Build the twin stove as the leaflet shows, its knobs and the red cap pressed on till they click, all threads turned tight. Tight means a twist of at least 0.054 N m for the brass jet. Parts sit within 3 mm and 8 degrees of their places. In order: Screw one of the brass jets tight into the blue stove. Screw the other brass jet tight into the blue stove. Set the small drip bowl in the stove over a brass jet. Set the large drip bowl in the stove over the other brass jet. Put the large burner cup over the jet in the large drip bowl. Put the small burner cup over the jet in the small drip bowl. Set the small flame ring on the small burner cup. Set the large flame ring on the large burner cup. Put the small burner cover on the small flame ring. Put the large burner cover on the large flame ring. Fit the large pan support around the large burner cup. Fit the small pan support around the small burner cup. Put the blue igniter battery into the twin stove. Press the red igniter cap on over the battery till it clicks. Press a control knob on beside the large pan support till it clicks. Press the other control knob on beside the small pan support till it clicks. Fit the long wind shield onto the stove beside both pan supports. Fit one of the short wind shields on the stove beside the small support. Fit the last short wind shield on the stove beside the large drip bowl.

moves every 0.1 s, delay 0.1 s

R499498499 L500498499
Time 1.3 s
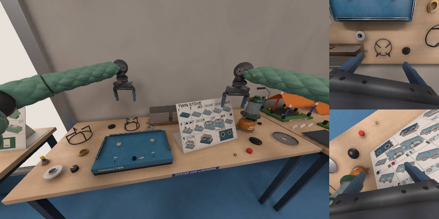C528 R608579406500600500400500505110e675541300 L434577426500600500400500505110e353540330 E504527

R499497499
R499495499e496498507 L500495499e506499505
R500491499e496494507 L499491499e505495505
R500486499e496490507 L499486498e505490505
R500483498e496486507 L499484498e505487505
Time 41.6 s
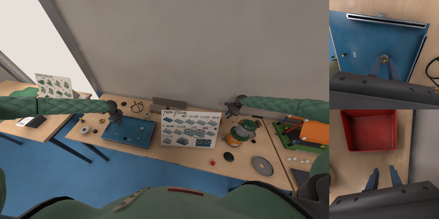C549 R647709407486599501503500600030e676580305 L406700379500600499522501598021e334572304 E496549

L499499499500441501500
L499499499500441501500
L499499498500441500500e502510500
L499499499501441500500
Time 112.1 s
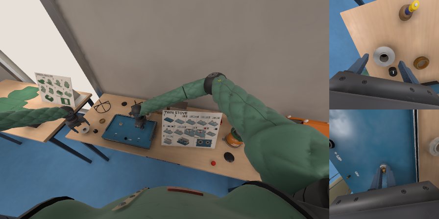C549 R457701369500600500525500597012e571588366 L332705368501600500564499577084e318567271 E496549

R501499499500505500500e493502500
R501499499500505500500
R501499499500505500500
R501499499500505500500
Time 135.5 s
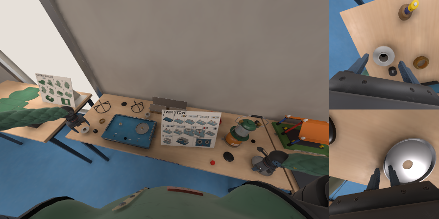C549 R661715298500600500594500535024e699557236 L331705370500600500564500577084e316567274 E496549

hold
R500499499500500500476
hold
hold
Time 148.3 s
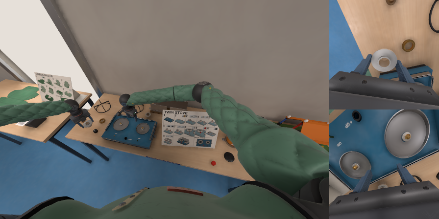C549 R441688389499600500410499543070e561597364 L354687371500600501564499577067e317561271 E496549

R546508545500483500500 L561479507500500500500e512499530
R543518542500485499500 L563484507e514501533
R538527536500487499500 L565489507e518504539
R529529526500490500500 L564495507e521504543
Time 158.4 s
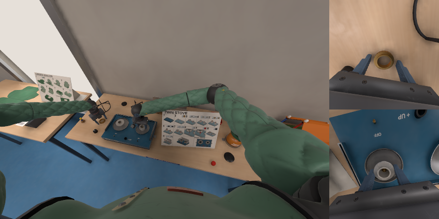C550 R457699369499600500401499517052e577601361 L357716395501600501564499577070e333579299 E496549

R501498499500500500532 L501497499500500500460
L501498499500500500460
L501498499500500500460
R501499499 L501498498500500500460
L501497499500500500490
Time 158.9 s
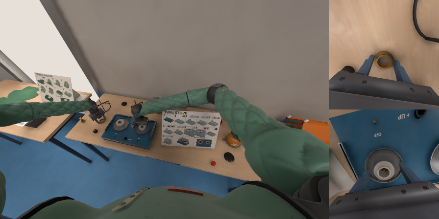C550 R457698369499600500401499517084e577601361 L357716395501600501564499577053e333579299 E496549

R501497499 L502493499500500500490
R501493499 L503486498500500500490
R502484500 L510473496
R503472501500499500500 L520461493
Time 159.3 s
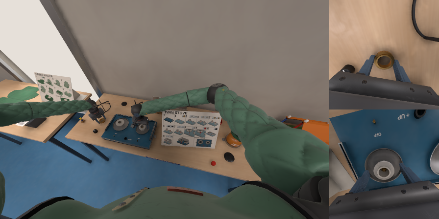C550 R457698369499600500401499517084e577601361 L357714395501600501564499577052e333578298 E496549

R513464509500497501500 L530453490e495480498
R526461521499494501500 L537449488e496478499
R540463532498492500500 L544450487e498481501
R545465535498491500500 L549457486e501487504
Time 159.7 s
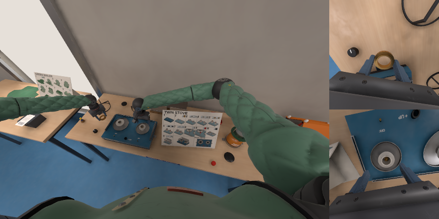C550 R463685373499600500401499512084e585592363 L368697392501600501564498577052e329568294 E496549

R550469536498490500500 L554466484e504492508
R550471534498490500500 L557475483e508495514
R552474532498490499500 L559484482e513499521
R556478530498489499500 L561490482500500500500e517502526
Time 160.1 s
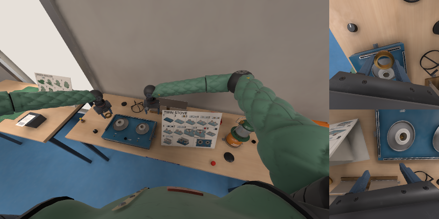C550 R483671390499600496400499497084e605579362 L392682385501600501564499577052e328562296 E496549

R560485528498489500500 L563496481e519505528
R564496526498489500500 L565498481e522507531
R565505522498489499500 L565499481
R563511517499489499500 L562500482
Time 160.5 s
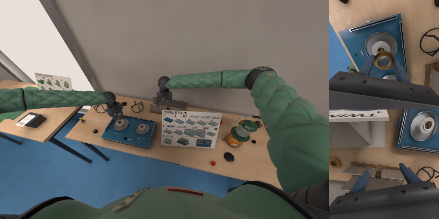C550 R505666401500600494402499483084e618575357 L414681379500600501564499577052e333563303 E496549

R564515513499489499500 L562504481e529512534
R564517510498489499500 L561506482e533512536
R565519506498489499500 L559510483
R564520503499490499500 L552515485
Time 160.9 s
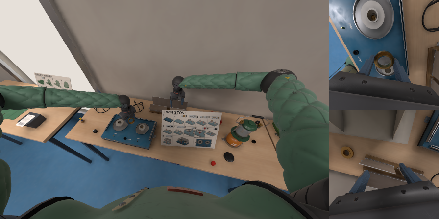C550 R534674408502600491406499465084e636575348 L442683372500600501564499577052e346568318 E496549

R564525499499490499500 L538518489
R562529497498490499500 L521518493
R557535495499491499500e515511486 L506512497
R553541493499491498500
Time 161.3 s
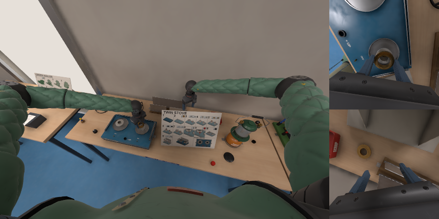C550 R556683408504599490411499454084e644577340 L455690368500600501564499577052e352574324 E496549

R544543492499492498500
R536544492499494499500
R526538494500496500500
R514526497
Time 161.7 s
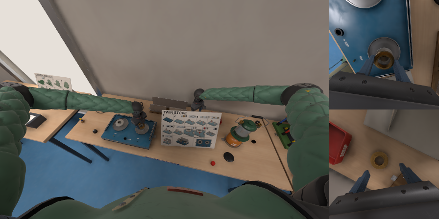C550 R577704406507599488418499443084e651584334 L455691368501600501564499577052e353575324 E496549

R505514498500499499500
R500505498
hold
hold
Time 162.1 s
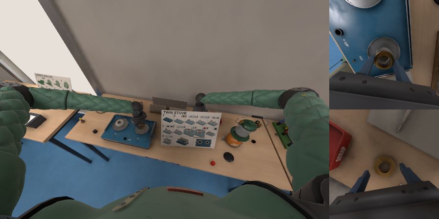C550 R579710405508599488418500442084e650586334 L455691368501600501564499577052e352575324 E496549

hold
R500498499
hold
R499498499 L498500499
R498498499
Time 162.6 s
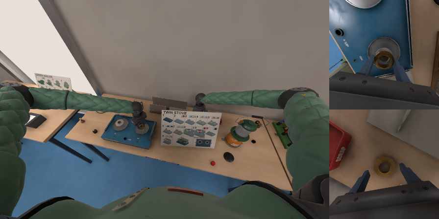C550 R580710405508599488418500442084e650586334 L455691368501600501564499577052e352575324 E496549

hold
L499498499
hold
hold
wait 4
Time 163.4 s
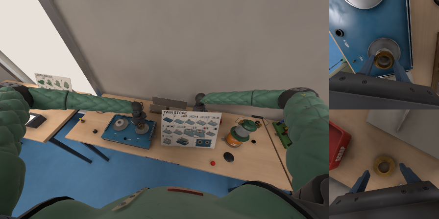C550 R579710405508599488418500442084e650586334 L455692368501600501564499577052e352575324 E496549

hold
L500500499
L500502499
L500502499
L499502499
L499503499
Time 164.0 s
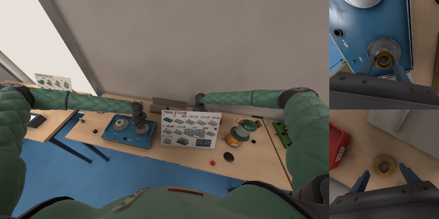C550 R579710405508599488418500442084e650586334 L455693368501600501564499577052e353576324 E496549

L499504499
L499504499
L499503499
L500504498
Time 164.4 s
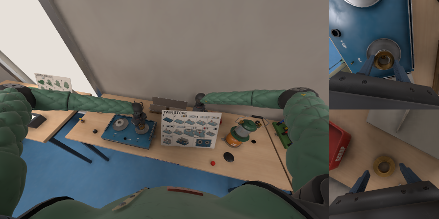C550 R579710405508599488418500442084e650586334 L455695368501600501564499577052e353577324 E496549

L500504498
Le506501505
L499498499
hold
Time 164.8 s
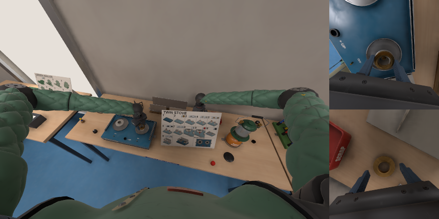C550 R579710405508599488418500442084e650586334 L455696368500600501564499577052e354577325 E496549

hold
hold
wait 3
Re490494511 Le504506501
Re486483517
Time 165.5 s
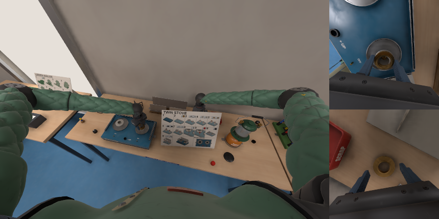C550 R579709405508599488418500442084e650586334 L455695368501600501564499577052e354577325 E496549

Re483479520
Re482481519 L499499499
Re481481519
Re479480520
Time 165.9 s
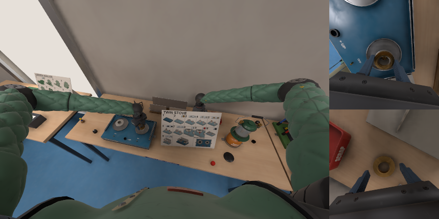C550 R579710405508599488418500442084e645575341 L455696368501600501564499577052e354578324 E496549

Re478480520
Re476481520
Re474482520
Re478486516
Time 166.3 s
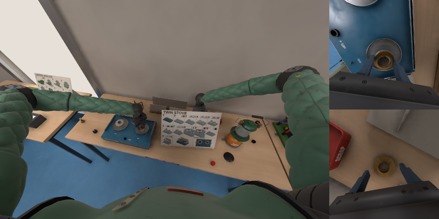C550 R579710405508599488418500442084e638564347 L455696368500600501564499577052e353578324 E496549

hold
hold
hold
hold
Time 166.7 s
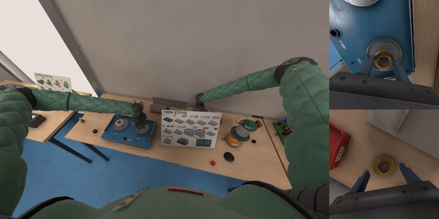C550 R579709405508599488418500442084e636561349 L455695368501600501564499577052e354577324 E496549

hold
R500502499
R500506499e497517500
R500511498e500526497
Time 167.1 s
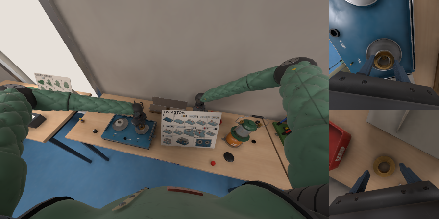C550 R579710405508599488418500442084e636563349 L455695368501600501564499577052e353577324 E496549

R500513498e500530496
R500510498e499527497
R501505499e498521498
R500502499e497515500
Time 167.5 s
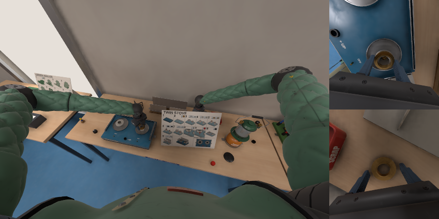C550 R579715405508599488418500442084e638570347 L455696368501600501564499577052e353578324 E496549

hold
hold
hold
R500498499501500500460 L499499499499500500514
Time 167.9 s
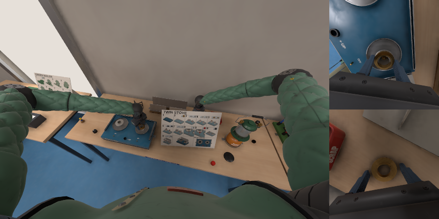C550 R579715405508599488418500442084e639572346 L455695368501600501564499577052e353577324 E496549

R500498499501500500460
R500498499500500500460
R499498499500500500460
R499498499500500500490
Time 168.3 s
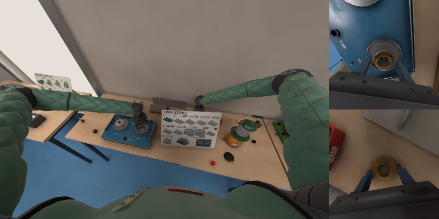C550 R580715405508599489418500442067e639572346 L455695368501600500564500577066e353577324 E496549

R499498499500500500490
R500497499500500500490
R499491498e499508499 L500495499
R498481498e505508495 L499490499
R492467497500501500500e506498496 L495479502501500500500
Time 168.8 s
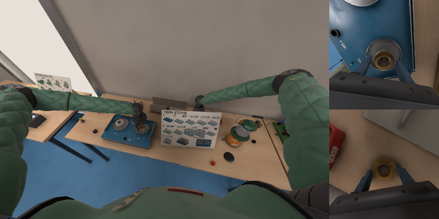C550 R579715405508599489418500442066e640572345 L455695368501600500564500577066e354577324 E496549

R486454497500502500500 L489471506
R476443496500503500500 L477464516
R471442495499503500500 L465465523
R464445494499504499500e488478511 L457467529
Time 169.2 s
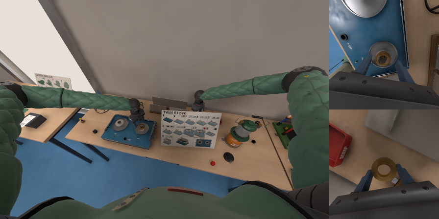C550 R572695404507599489417500445066e645563342 L448683373500600501564499577066e346569319 E496549

R459449494499505499500e483479514 L455469532
R452458493500505500500e476485518 L455471533
R445466491500506500500 L453472534
R441475490500507500500 L453475533e494488494
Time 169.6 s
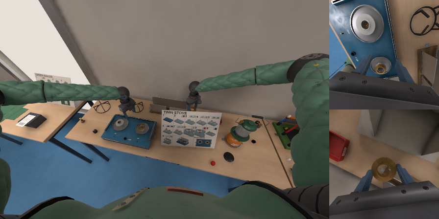C550 R558677402507599488414500450066e642555346 L433672385501600501564499577066e341563314 E496549

R439479490500507500500 L452477534500500501500
R438483490500507501500e458501525 L452479534
R437486489500507501500e454502525 L452481534
R436490489500508500500e452505523 L451482536500500500500
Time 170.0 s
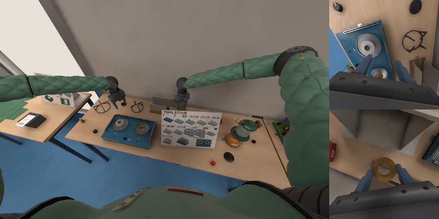C550 R533669398506599487409500459066e629552354 L413663399500600500564500577066e337557309 E496549

R436492490500508500500e448509523 L451484535
R437496490500507501500e447511521 L455486532
R438498490500507501500e446510519 L461487528
R437501488500507501500 L472489521
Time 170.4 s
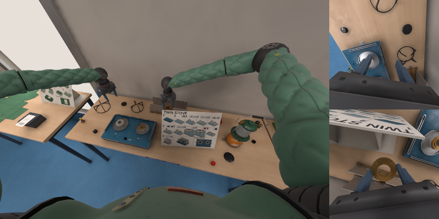C550 R507666394505599486405500469066e610553362 L393657413501600500564500577066e336556308 E496549

R437504489500508500500 L482492513
R437507489501507500500 L492494506
R438510490501507501500
R437511489501507501500e439522507
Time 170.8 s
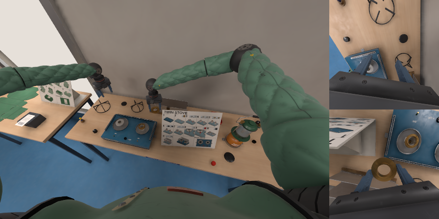C550 R477669389503599486402500480066e584558368 L384654420501600500564500577066e337555308 E496549

R439511490500508501500e439522504
R438511490500507500500e437522501
R438513489500507500500e436525498
R439512490501507500500e437525495
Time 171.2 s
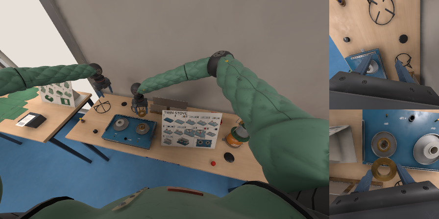C550 R451675385502599485400500490066e560565369 L385654420500600500564500577066e337555308 E496549

R439513490501508501500e438526491
R439515490501507501500e437529487
R442516491501507501500e437529484
R446520490500506500500
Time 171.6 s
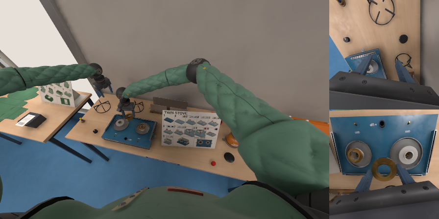C550 R429681381500599486400500500066e543572366 L385655420501600500564500577066e338555308 E496549

R455520492500506500500
R471518495
R487515498501502501500
R499509500
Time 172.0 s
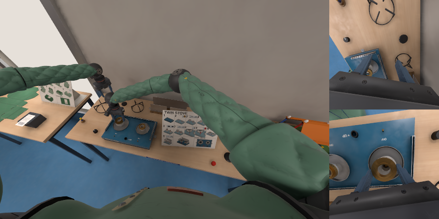C550 R410689378499599485400501508066e524581360 L385655420501600500564500577066e339555309 E496549

hold
hold
hold
R500498499
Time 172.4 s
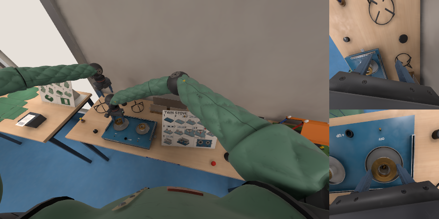C550 R409692378498599486400500509066e523583359 L385655420500600500564500577066e338555309 E496549

R500498499
L502498499
hold
hold
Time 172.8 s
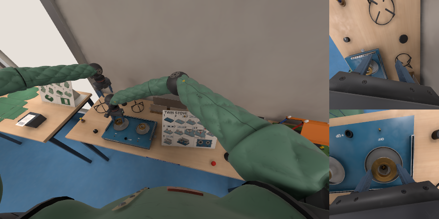C550 R409692378499599486400500509066e523583359 L385655420500600500564500577066e339555309 E496549

hold
hold
hold
hold
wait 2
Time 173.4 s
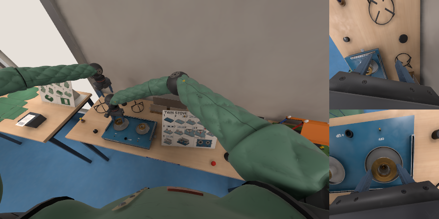C550 R409692378498599486400500509066e523583359 L386655420500600500564500577066e339555309 E496549

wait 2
R502499499
R502500500
R503502500
R502503500
R502503500
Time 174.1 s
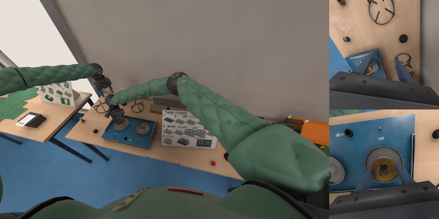C550 R409693379498599486400500509066e523584359 L386655420500600500564500577066e339555309 E496549

R501502499
R501502499
R501503498
R501502498
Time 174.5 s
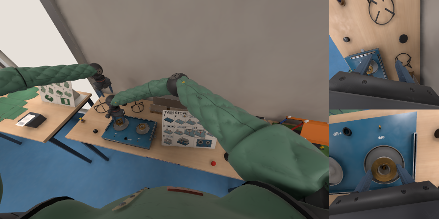C550 R409695379498599486400500509066e522585359 L386655420500600500564500577066e339555309 E496549

R502498498
R501498499
R501498499
hold
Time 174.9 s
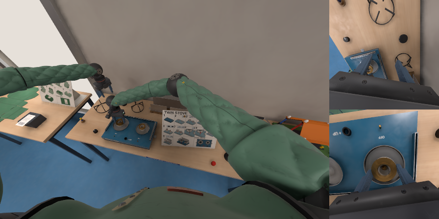C550 R409695379498599486400500509066e522585359 L386655420500600500564500577066e338555309 E496549

hold
hold
R501498499500500500522 L501498498500500500508
hold
hold
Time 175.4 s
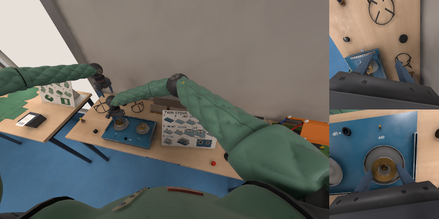C550 R409695379499599486400500509066e522585359 L386655420501600500564500577074e338555309 E496549

hold
hold
R501496499 L502501501
R501491499 L504507505500498500500
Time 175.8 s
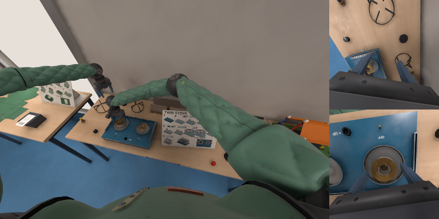C550 R409695379499599485400500509088e522585359 L386655420501600500564500577074e339556309 E496549

R505481498 L506518513500496500500
R512471496 L508529521500495500500
R527464492 L510539526500494500500e534528534
R543463487501501500500 L511545529501493500500e540532538
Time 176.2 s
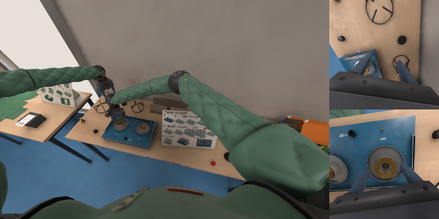C550 R412687378498599486400500509088e530578363 L388664427501600499560500580074e347562318 E496549

R555463484 L511547530501493501500
R559465482 L511547529501493501500
R559467481501500499500 L510548527501493501500
R561467480501501499500e552472506 L509551527501493500500e557549532
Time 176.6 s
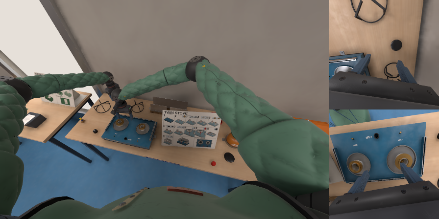C550 R433673371498599487400499509088e553563369 L391685439501600500551500586074e361576329 E496549

R560469481501501499500 L507548525501493500500e561548530
R561469481 L507545522501494500500
R561470481 L506536515500496501500
R561471481501501499500 L504524507
